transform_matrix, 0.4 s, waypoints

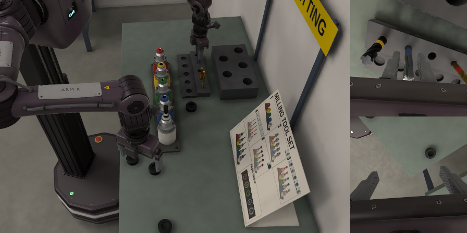R 454 -358 311, -1 0 -100, 98 -20 -1, 110. L 474 416 83, 0 0 -100, 56 -83 0, 31. Base. Camera 696 -850 1174, -17 61 -78, 97 25 -1
right matrix: 0.201 0.980 -0.009 0.454 0.980 -0.201 -0.002 -0.358 -0.004 -0.009 -1.000 0.311; gripper: 0.110
left matrix: 0.827 0.562 -0.002 0.474 0.562 -0.827 -0.004 0.416 -0.003 0.002 -1.000 0.083; gripper: 0.031
base: 0.000 0.000 0.000

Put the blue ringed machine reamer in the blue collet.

right matrix: 0.204 0.979 -0.007 0.453 0.979 -0.204 -0.003 -0.358 -0.004 -0.007 -1.000 0.311
left matrix: 0.832 0.555 0.001 0.474 0.555 -0.832 0.006 0.416 0.005 -0.004 -1.000 0.071; gripper: 0.000
